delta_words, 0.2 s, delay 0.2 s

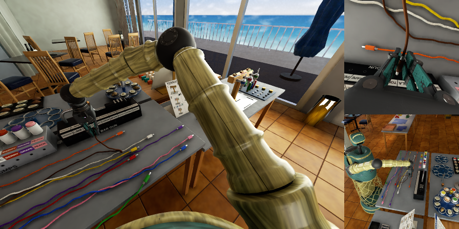R -424 496 478, 1 100 0, -87 1 -49, 16. Base. Camera 1428, 0 62 78, 100 0 0

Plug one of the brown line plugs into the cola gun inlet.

R left 40 down 56 away 5 ccw 8 tipleft 1 close 15 B500500500
